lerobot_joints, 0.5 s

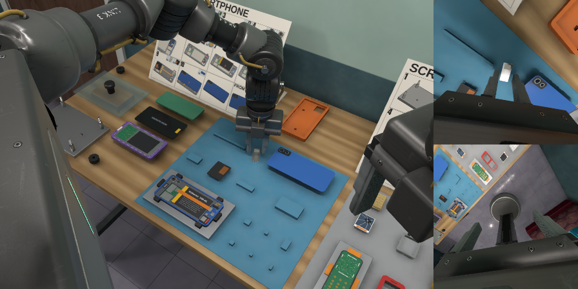R joints 129 17 -85 120 -84 41 -163, 374 -95 482, 0 0 -100, 0 -100 0, 110. L joints 78 42 -114 70 -57 2 -5, 552 423 31, 0 0 -100, 82 -58 0, 28. Torso joints 830. Base. Camera 162 -170 787, 29 62 -73, 90 -43 -1
{"right_j1.pos": 129.1, "right_j2.pos": 17.2, "right_j3.pos": -84.8, "right_j4.pos": 120.2, "right_j5.pos": -83.7, "right_j6.pos": 40.5, "right_j7.pos": -163.0, "right_grip.pos": 100, "left_j1.pos": 78.5, "left_j2.pos": 41.6, "left_j3.pos": -113.8, "left_j4.pos": 69.7, "left_j5.pos": -57.4, "left_j6.pos": 2.3, "left_j7.pos": -4.6, "left_grip.pos": 25, "t1.pos": 830.0, "forward.pos": 0.0, "left.pos": 0.0, "turn_left.pos": 0.0}

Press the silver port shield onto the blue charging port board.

{"right_j1.pos": 129.1, "right_j2.pos": 17.2, "right_j3.pos": -84.9, "right_j4.pos": 120.2, "right_j5.pos": -83.8, "right_j6.pos": 40.5, "right_j7.pos": -163.0, "right_grip.pos": 100, "left_j1.pos": 76.9, "left_j2.pos": 40.6, "left_j3.pos": -113.9, "left_j4.pos": 67.7, "left_j5.pos": -56.2, "left_j6.pos": 2.6, "left_j7.pos": -5.3, "left_grip.pos": 25, "t1.pos": 830.0, "forward.pos": 0.0, "left.pos": 0.0, "turn_left.pos": 0.0}
